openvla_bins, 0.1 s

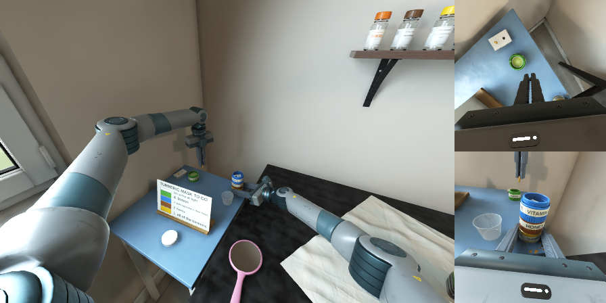R 53 185 868, -71 -1 70, 65 -38 65, 57. L -134 61 890, 0 86 51, 83 -29 48, 6. Base. Camera 618, 0 -86 -51

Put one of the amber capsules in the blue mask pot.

128 128 128 128 128 128 92 144 127 120 129 163 150 15 128 128 128
